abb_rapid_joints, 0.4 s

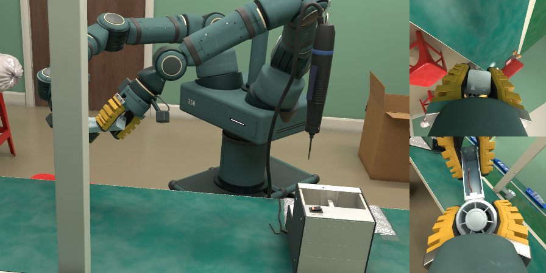R joints 12 81 48 54 9 45 46, 732 112 135, 13 95 -29, 80 8 60, 51. L joints 29 42 35 94 123 -20 123, 702 190 162, 59 -29 -75, 80 7 60, 27. Torso joints 7. Camera 1327 1143 615, -64 -67 -38, -74 67 7
T_ROB_R: MoveAbsJ [12.0,80.6,47.6,53.8,9.0,44.6,46.5], vmax, fine, tool0;
T_ROB_R: g_MoveTo 50.9;
T_ROB_L: MoveAbsJ [28.9,42.1,35.2,93.9,123.0,-20.2,122.6], vmax, fine, tool0;
T_ROB_L: g_MoveTo 26.6;
Set_torso [6.7];

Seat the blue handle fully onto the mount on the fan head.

T_ROB_R: MoveAbsJ [12.1,80.6,47.7,53.7,9.1,44.8,46.4], vmax, fine, tool0;
T_ROB_R: g_MoveTo 40.7;
T_ROB_L: MoveAbsJ [28.8,42.3,35.2,93.7,123.0,-20.2,122.5], vmax, fine, tool0;
T_ROB_L: g_MoveTo 68.1;
